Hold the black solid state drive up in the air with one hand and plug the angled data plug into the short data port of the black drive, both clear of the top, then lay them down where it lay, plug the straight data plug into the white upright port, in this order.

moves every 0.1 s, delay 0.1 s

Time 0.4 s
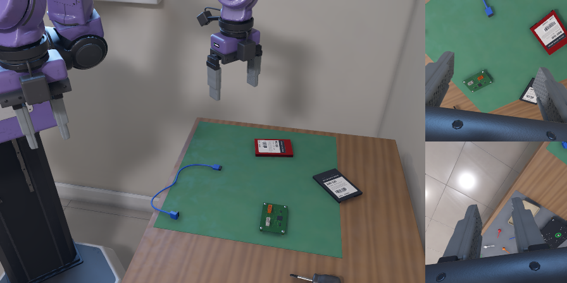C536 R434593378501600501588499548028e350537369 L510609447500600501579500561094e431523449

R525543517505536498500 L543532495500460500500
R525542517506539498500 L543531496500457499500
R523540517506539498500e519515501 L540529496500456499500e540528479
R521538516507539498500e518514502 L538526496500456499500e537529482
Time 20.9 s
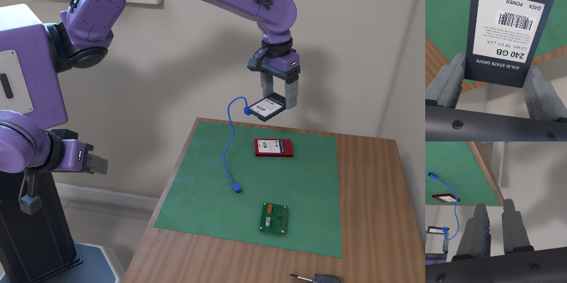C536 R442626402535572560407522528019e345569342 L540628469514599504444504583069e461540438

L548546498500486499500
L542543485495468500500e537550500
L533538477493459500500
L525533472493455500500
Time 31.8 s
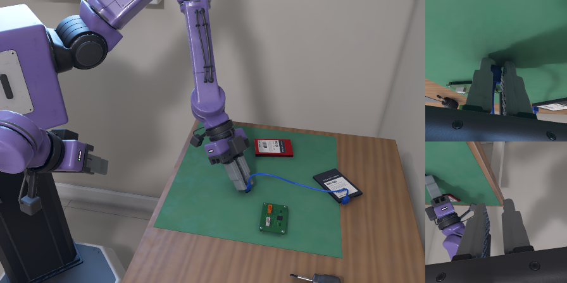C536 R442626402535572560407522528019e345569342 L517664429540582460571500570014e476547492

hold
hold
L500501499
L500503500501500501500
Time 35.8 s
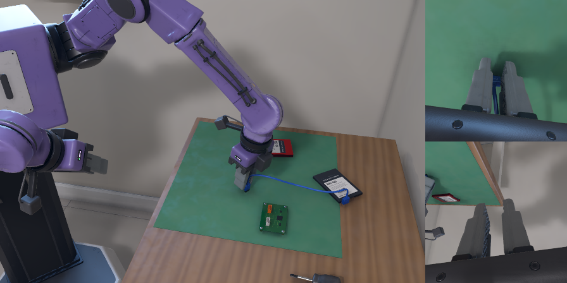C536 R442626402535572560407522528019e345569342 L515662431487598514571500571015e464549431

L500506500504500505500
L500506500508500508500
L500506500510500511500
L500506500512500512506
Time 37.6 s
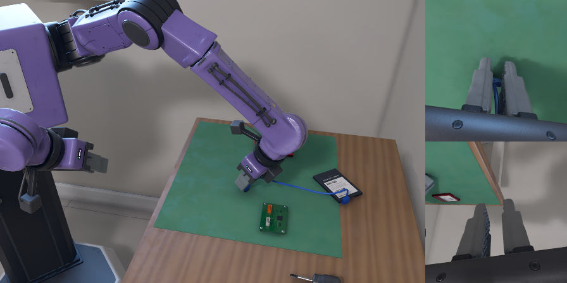C536 R442624402535572560407522528019e345568342 L515662431467589533571500571015e469560428

R499469500e499472500 L500468501e500471501
R499471500e499472500 L499470501e500472500
R500477500e500475499 L500477500e501476499
Re501482499 L500486500e502484499
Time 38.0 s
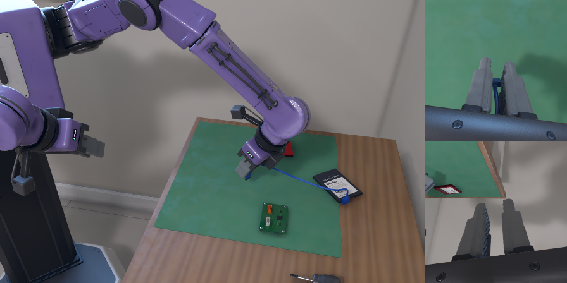C536 R442614402535572560407522528019e344559342 L515651431468589533571500571015e469550428

hold
hold
L500500500
hold
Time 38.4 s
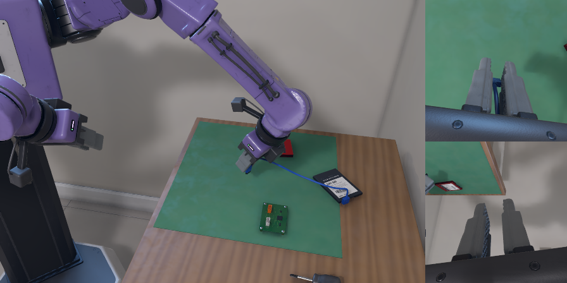C536 R442611402535572560407522528019e345554342 L515648431467589533571500571015e470546428

hold
L500500496500490501490
L500501491500479501500
L501502486500466501500
L502502482500458501500
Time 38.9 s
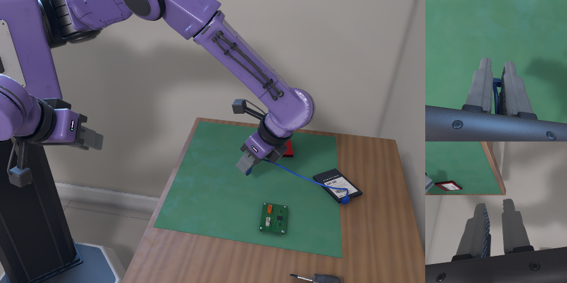C536 R442611402535572560407522528019e345554342 L515648429463588529561500580014e471547429

L502501481500453502500
L503501480500451502500
L503501480501450502500e511502514
L504501480501449502500e507498512
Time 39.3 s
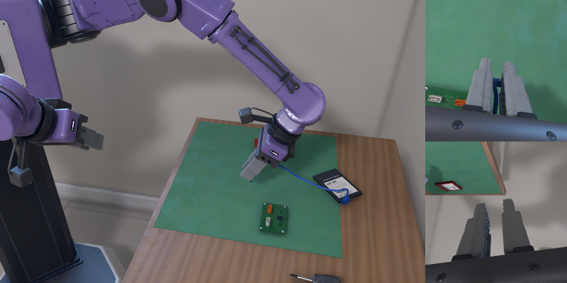C536 R442611402535572560407522528019e345554342 L516649423452588506511500599014e477550434

L505500481501449501500
L506500481501450501500
L507500482502450501500
L508501483502450501500e495487503
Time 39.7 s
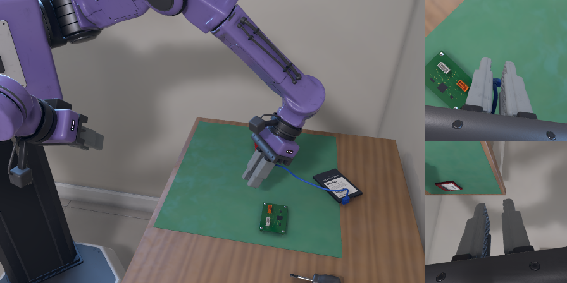C536 R442611402535572560407522528019e345554342 L518649416455587480454498589014e478548438

L508501484502450501500
L509501485502450501500
L509500486503450501500
L509501487503450501500e485484492
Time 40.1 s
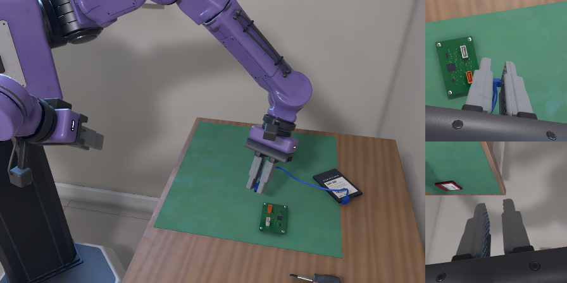C536 R442611402535572560407522528019e345554342 L520650410472587460413495549014e476543439

L509501488504451501500e482485488
L509502489504451500500e479487485
L509502490504450500500e478489483
L509502491504450500500e475491480
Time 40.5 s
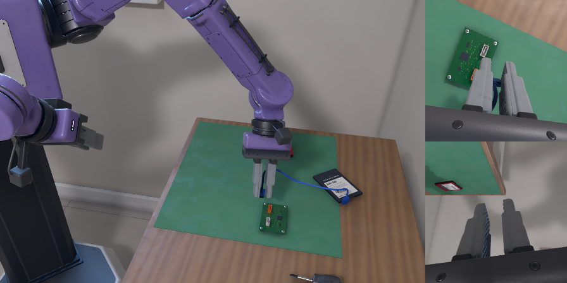C536 R442611402535572560407522528019e345554342 L524650406497589455401493493014e471538436

L509501492504450500500e474495477
L508502494505451501500e472499474
L507503495505451501500e469505469
L506503496505451500500e465512464
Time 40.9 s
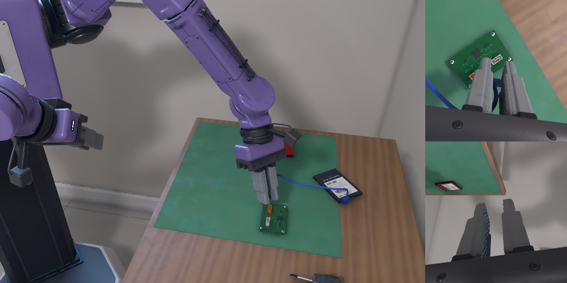C536 R442611402535572560407522528019e345554342 L527651404520591465421494439014e463536429

L506503496505453500500e462519461
L505503497505457499500e462526462
L504504497504466500500e468528468
L502505498503475500500e477525477
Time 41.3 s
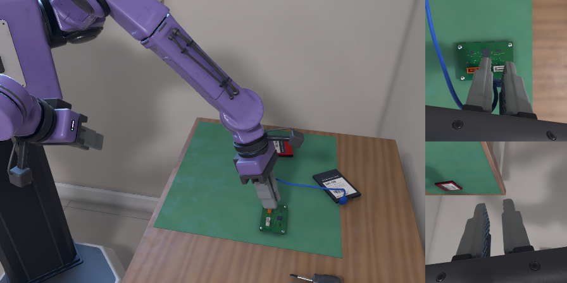C536 R442611402535572560407522528019e345554342 L529652403534593485463498407014e451541417

L501504499501485500500
hold
hold
hold
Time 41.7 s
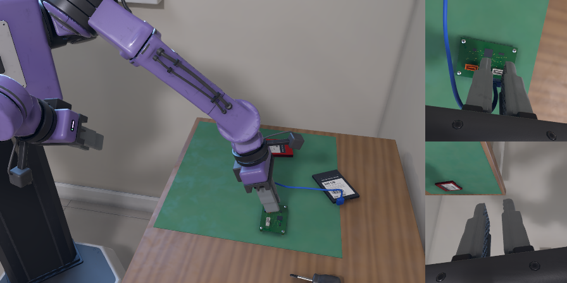C536 R442611402535572560407522528019e345554342 L529654402536593492480500402014e446548411

hold
L502506495
L504511492501500500500
L504513492
L503511495
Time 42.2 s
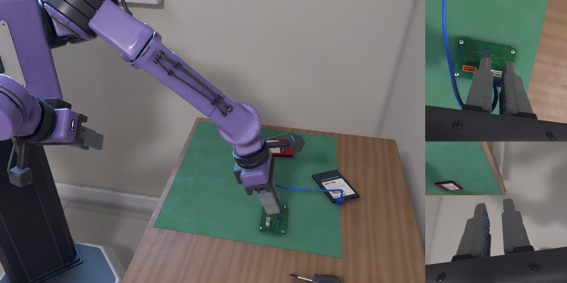C536 R442611402535572560407522528019e345554342 L529655401536593493480500402014e446549410

L501508499
L500505500
L500504501
L500504500
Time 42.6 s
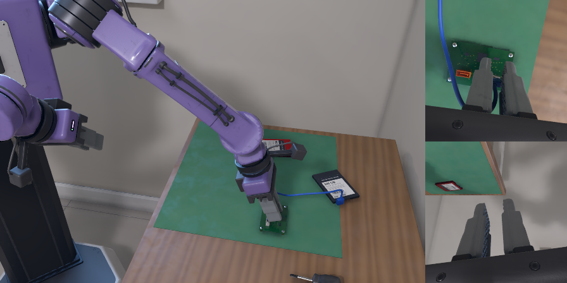C536 R442611402535572560407522528019e345554342 L530658400536593493480501402014e447552410

L500505500
L501507500500500499500
L501507500
L501508500
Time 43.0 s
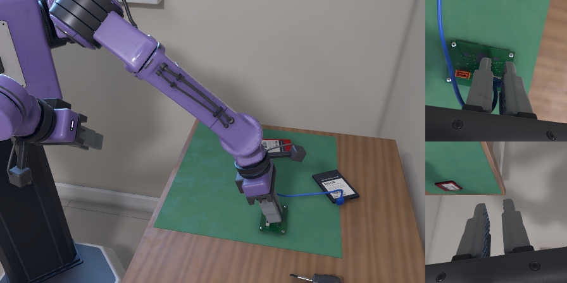C536 R442611402535572560407522528019e345554342 L530659400536593493480501402014e448553410

hold
hold
hold
L501508500
L502511500
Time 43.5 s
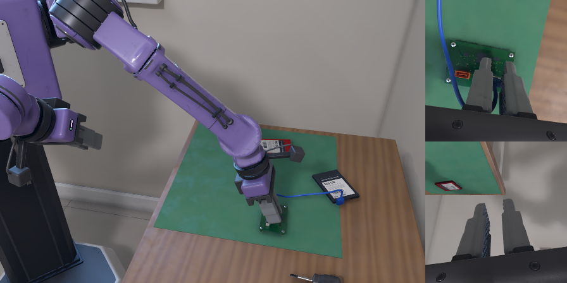C536 R441611402535572560407522528019e345554342 L530660400537593493480500402014e448553410

L502513500
L503515500
L502513500
L502512500
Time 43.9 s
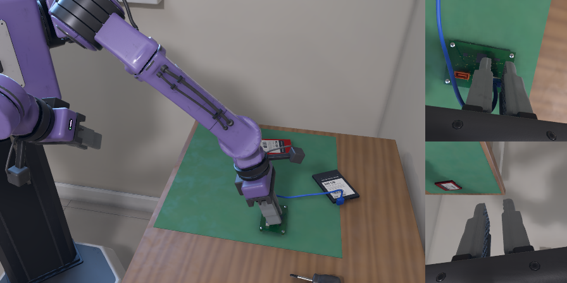C536 R441611402536572560407523528019e345554342 L530660400537593492480500402014e449554410

L501507500
L500502500
L499499500
L499497500
